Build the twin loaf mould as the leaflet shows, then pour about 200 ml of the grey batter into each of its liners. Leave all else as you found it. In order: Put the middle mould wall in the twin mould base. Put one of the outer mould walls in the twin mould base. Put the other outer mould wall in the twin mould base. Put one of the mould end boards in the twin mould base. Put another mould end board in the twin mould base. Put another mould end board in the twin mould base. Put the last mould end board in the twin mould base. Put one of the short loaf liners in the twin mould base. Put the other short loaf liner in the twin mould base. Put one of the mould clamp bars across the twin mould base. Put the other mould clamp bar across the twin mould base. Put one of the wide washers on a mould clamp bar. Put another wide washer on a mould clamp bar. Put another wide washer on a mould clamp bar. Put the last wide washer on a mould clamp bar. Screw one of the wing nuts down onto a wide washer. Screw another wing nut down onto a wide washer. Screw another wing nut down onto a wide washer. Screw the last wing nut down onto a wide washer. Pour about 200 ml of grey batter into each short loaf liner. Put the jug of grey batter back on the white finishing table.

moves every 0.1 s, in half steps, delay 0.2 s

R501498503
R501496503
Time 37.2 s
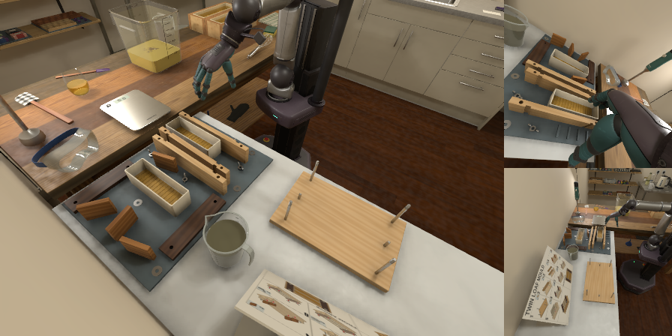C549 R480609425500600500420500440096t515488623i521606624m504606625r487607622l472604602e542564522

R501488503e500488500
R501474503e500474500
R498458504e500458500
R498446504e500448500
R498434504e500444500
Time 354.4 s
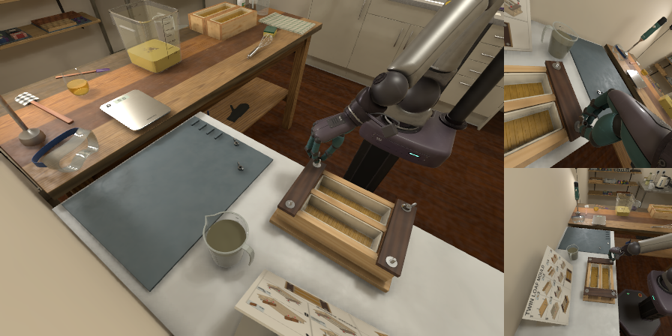C549 R556626371500600500400500490007t515535624i523557626m507557626r490543555l478542551e637517417

R499506502
R499504502
hold
hold
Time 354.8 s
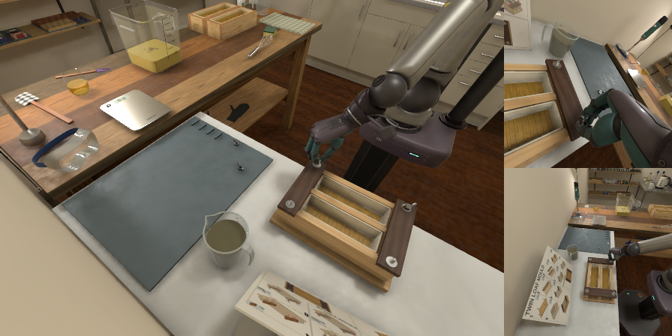C549 R556627371500600500400500490007t515535624i523557626m507557626r490543555l478542551e637517416

hold
R501502503
R501506503
R502508501t500514496
R500508500500506500500
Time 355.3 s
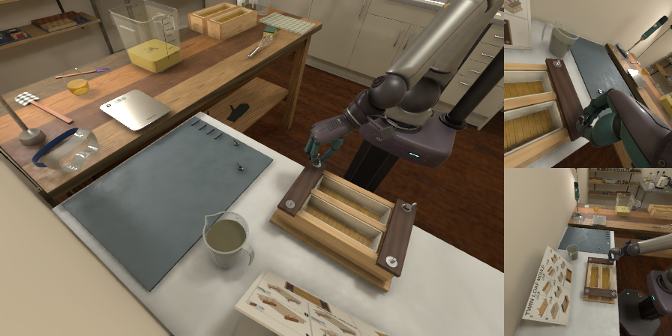C549 R556628371500600500400500490007t515535624i523557626m507557626r490543555l478542551e637517416

R499506502500542500500
R499504502500582500500
R499502502500616500500
R499502502502630501500
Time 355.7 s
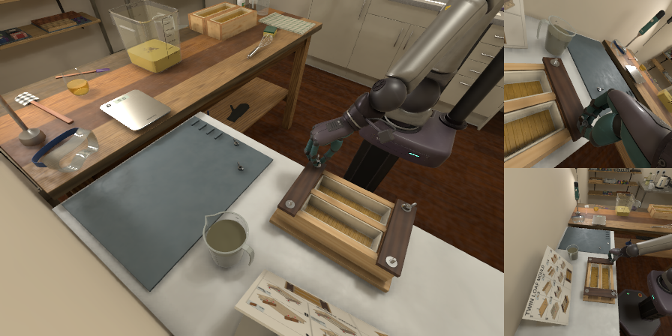C549 R556629371500600500400500507007t514534625i523556625m507557626r490543555l478542551e635518412

R501502503502602501500
R503502503502564501500t504515495
hold
hold
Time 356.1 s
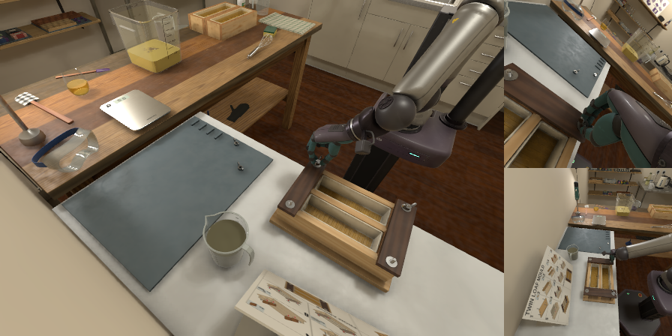C549 R556629371500600500420500560007t513534625i523556625m507557626r490543555l478542551e632520400

hold
hold
R500498504t502512497i499494498m499494498
R498496504t501504499i500498499m500498499
